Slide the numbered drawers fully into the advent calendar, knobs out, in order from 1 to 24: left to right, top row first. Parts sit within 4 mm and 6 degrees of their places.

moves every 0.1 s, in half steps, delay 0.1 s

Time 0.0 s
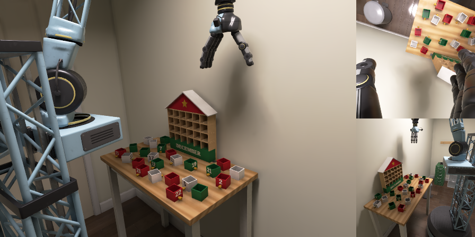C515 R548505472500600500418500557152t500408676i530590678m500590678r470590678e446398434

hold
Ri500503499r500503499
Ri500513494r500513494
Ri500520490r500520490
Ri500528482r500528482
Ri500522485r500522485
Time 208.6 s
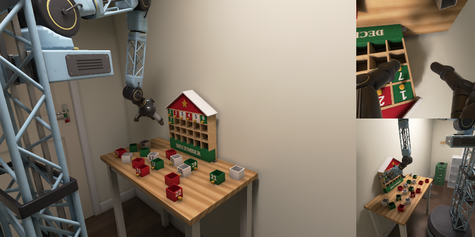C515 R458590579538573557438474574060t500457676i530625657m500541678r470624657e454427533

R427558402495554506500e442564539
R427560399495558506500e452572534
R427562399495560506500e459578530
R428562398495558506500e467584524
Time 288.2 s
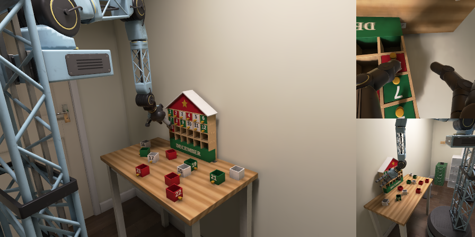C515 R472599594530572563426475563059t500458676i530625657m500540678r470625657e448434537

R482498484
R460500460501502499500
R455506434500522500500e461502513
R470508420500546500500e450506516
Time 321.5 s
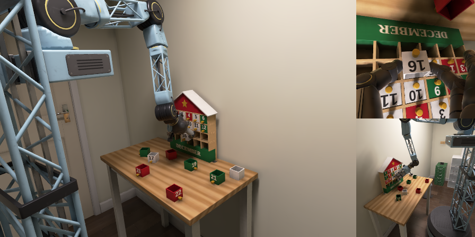C515 R504603550532568566419484556046t500464676i530599675m500533678r470594677e469443530

R505496513493510507500
R506496511495508506500
R507496510496506504500
R506496508496504504500
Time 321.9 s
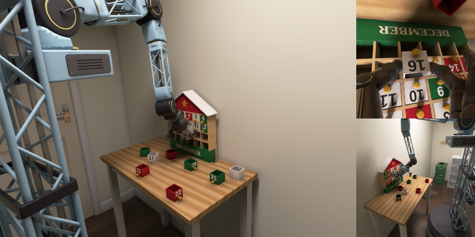C515 R506602552533572561423483562046t500464676i530599675m500533678r470594677e468439529

R505498507
R506498505500502500500
R504500504
hold
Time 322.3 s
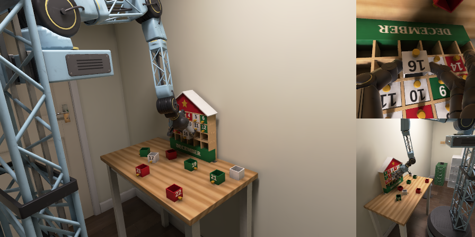C515 R507602553534573559425483564046t500464676i530599675m500533678r470594677e468438529

hold
Rt500512497i500499500
Rt500506499m500491498
Rt500499500i500501500m500500501
Ri500501500m500501500
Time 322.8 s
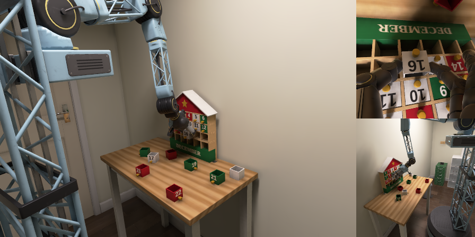C515 R507602553534573559425483564047t500463676i530598675m500534678r470594677e468438529

hold
Rt500499500m500500499
Rt500499500m500501500
Rt500494500i500503498m500505500r500504498
Rt500494500i500513492m500506500r500516491
Rt500495500i500515491r500520488
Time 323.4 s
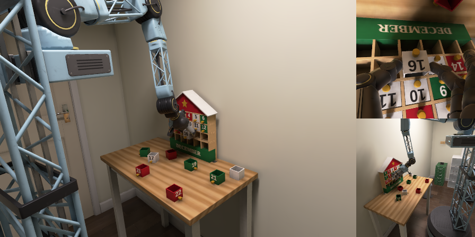C515 R507602553534573559425483564054t500460676i530600674m500537678r470596676e468438529

Rt500498500i500516490m500502500
R491496492503500503500i500512491r500514490
R475492480506500505500i500506495r500510493
R462488473507500507500i500505496r500508494
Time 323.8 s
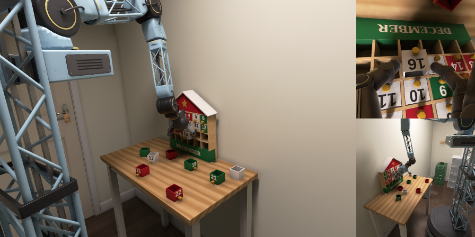C515 R505601552533573560425481563061t500457676i530617664m500541678r470617663e469437528

R455488480509502508500i500505496r500506496
R453490503e503492497
R457496529503500503500i500505496e485494508
R475498539e475494512
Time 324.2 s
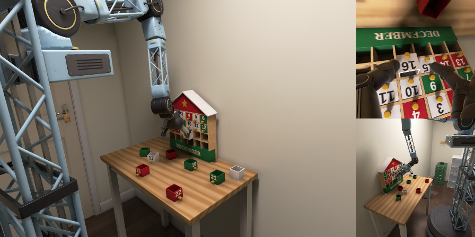C515 R497599551531571563427475563061t500457676i530621660m500541678r470624657e469436528

R494498538i500503497r500501499e482494508
R515494531
R525494526
R526496522
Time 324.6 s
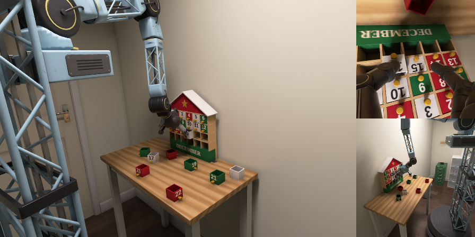C515 R496599558530571564427475563061t500457676i530624657m500541678r470623658e467435529

R526498522
R520498516
hold
hold
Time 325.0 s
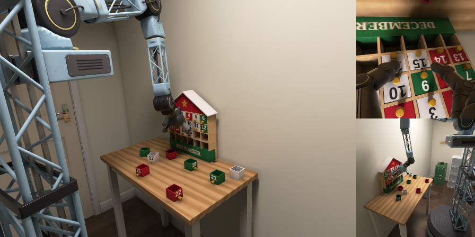C515 R500598561530572563427475563060t500458676i530625657m500541678r470623658e468434528

R484498488
R462500470501498499500
R440508456500492500500
R428516455499486499500
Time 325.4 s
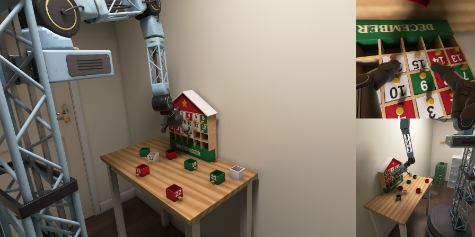C515 R495598558530571564426475563060t500457676i530625657m500541678r470623658e466435530

R416528458497478497500
R408536461496470499500e478542521
R402542464496464499500e478550521
R402544464496464499500e471554522
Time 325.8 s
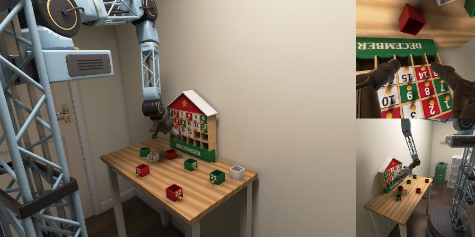C515 R478604549519573566416477550060t500457676i530625657m500541678r470623658e461443534

R401546466496464499500e460558526
R405542470496464499500e458550524
R423534475497470497500e468544517
R447524481497480497500e476530511
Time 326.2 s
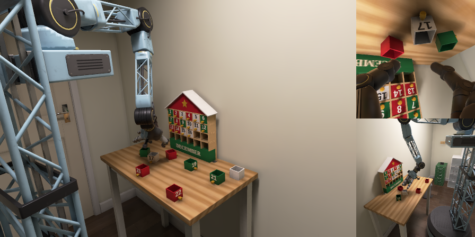C515 R458613543504575566406480528060t500457676i530625657m500541678r470623658e453454539

R473512488499490499500e486516506
R490504496499496501500e496504502
hold
hold
